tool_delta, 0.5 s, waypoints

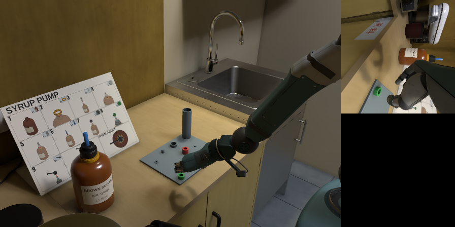R 46 625 783, -30 71 64, -91 0 -41, 19, tips 15 23 124, 16 71 125, 6 43 75. Camera 1500, 0 48 88, 100 0 0

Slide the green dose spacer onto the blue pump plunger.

R510498530503500501501t500499500i500500500m501500500
